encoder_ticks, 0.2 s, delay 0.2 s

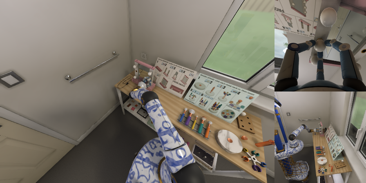R joints -41 77 7 64 61 -75 -112, 703 337 159, 96 -27 -1, 26 93 26, 29, tips 0 -23 146, 19 11 147, -19 11 146. Torso joints 564. Base. Head 22 50. Camera 12 180 804, 60 24 -77, 38 -93 0
1577,2919,2128,2781,2745,1194,774,29,0,-23,146,19,11,147,-19,11,146,564,0,0,2048,2299,2616

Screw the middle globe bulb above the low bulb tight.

1607,2921,2176,2784,2704,1174,1029,13,0,-15,144,9,6,142,-10,6,143,564,0,0,2048,2299,2616
